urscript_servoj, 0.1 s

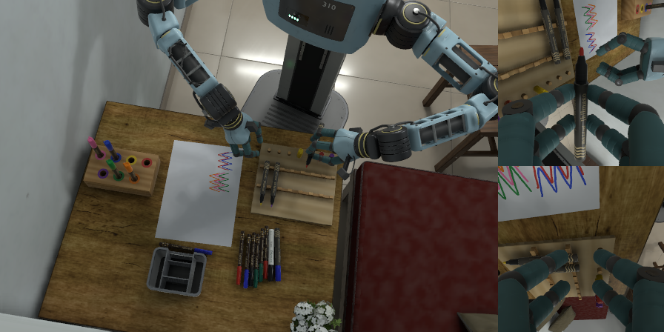R joints 94 31 -98 95 109 -65 -133, 460 -7 92, -9 40 -91, -98 -21 1, 24, tips 19 -20 131, 19 20 131, -19 20 131, -19 -20 131. L joints 84 75 -81 118 -56 61 -51, 426 153 175, 6 -72 -69, 6 -69 72, 6, tips 18 11 129, 19 -12 130, -19 -12 130, -19 11 130. Torso joints 579. Base. Camera 957 171 1235, -36 -13 -93, -44 90 4
servoj([1.6328, 0.5457, -1.7159, 1.6635, 1.9053, -1.1335, -2.3219]) # right
rq_move(200) # right
set_thumb([0.019, -0.020, 0.131]) # right
set_index([0.019, 0.020, 0.131]) # right
set_middle([-0.019, 0.020, 0.131]) # right
set_ring([-0.019, -0.020, 0.131]) # right
servoj([1.4634, 1.3139, -1.4146, 2.0541, -0.9747, 1.0644, -0.8935]) # left
rq_move(240) # left
set_thumb([0.018, 0.011, 0.129]) # left
set_index([0.019, -0.012, 0.130]) # left
set_middle([-0.019, -0.012, 0.130]) # left
set_ring([-0.019, 0.011, 0.130]) # left
set_torso([0.579])
set_base([0.000, 0.000, 0.0000])

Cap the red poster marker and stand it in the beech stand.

servoj([1.5882, 0.4706, -1.6745, 1.6955, 1.9438, -1.0063, -2.2905]) # right
rq_move(199) # right
set_thumb([0.018, -0.021, 0.132]) # right
set_index([0.019, 0.020, 0.132]) # right
set_ring([-0.019, -0.019, 0.131]) # right
servoj([1.4280, 1.4894, -1.3953, 2.0281, -0.8968, 1.1114, -1.2896]) # left
rq_move(255) # left
set_thumb([0.018, -0.024, 0.104]) # left
set_index([0.019, 0.037, 0.073]) # left
set_middle([-0.019, 0.037, 0.075]) # left
set_ring([-0.019, -0.037, 0.076]) # left
set_torso([0.576])
